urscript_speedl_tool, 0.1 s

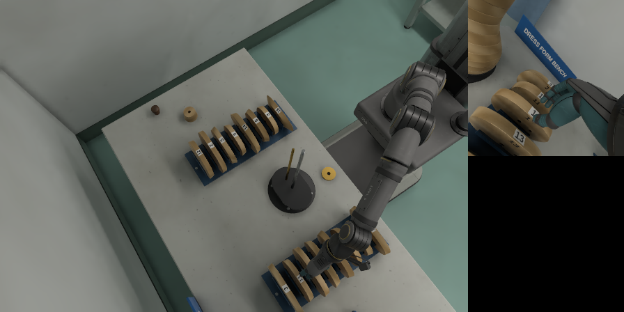R 166 1154 79, 0 100 0, -84 0 -54, 25, tips 13 21 105, 18 58 105, 3 58 105. Base. Camera 1302, -6 93 36, 100 6 0

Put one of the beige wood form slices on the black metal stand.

speedl(in_tool([-0.001, 0.000, 0.072, 0.00, 0.00, 0.00]), a=5)
rq_move(175)
set_thumb([0.000, 0.000, 0.000])
set_index([0.000, 0.000, 0.000])
set_middle([0.000, 0.000, 0.000])
set_base([0.000, 0.000, 0.00])
